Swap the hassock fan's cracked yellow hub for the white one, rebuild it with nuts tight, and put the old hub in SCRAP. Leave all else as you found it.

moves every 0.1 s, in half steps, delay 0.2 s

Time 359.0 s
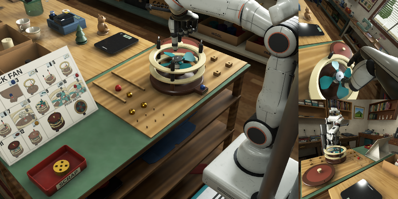C539 R527665561499600500530500595034t521528676i522605678m509562605r486557594l469556584e597610457

hold
hold
hold
hold
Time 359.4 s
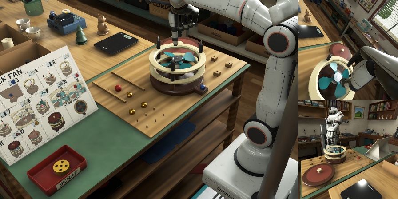C539 R527663561500600500530500595034t521528676i522605678m509562605r486557594l469556584e597610457

R501500502
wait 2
R501498498
hold
Ri500501500
Rt500495502i500507502m500500506
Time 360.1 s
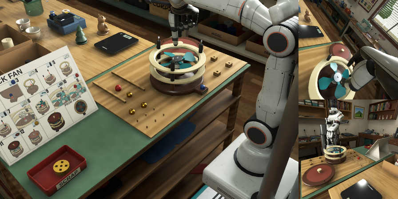C539 R527663561500600500530500595034t521528676i522605678m509562605r486557594l469556584e597610458

Rt500482503i501521503m498507532
Rt500468501i506532501m497540561
Rt500465498i507529498m498575563
Rt500473496i508521496m502572539
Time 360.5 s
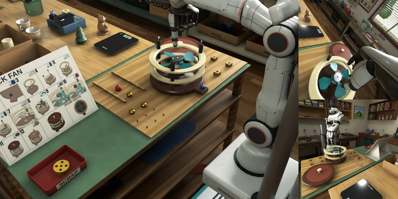C539 R527663561500600500530500595065t521511679i524627681m507568639r486557594l469556584e597610458

Ri507512497m502551511
Rm502522501
Rm501510500
hold
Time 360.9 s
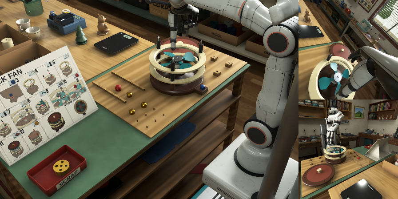C539 R527663561500600500530500595136t521484675i533648677m509646678r486557594l469556584e597610458

hold
R475500493500498500500t500507501i500493501m500498499
R446500484500494500500t500513501i500488501m500492499
R417506478500490500500t500516501i500485501m500489500
R400512473500486500500t500513500i500487500m500487500
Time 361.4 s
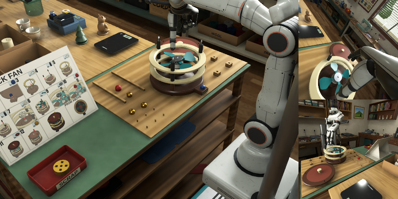C539 R523663560500600500529500596136t521488676i534644678m509647678r486557594l469556584e595610459

R394522471500486500500t500513500i500488500m500487500
R396532472499486502500t500514500i500488500m500488500
R400542473499486502500t500515500i500487500m500488500
R403550474499484502500t500513500i500488500m500488500
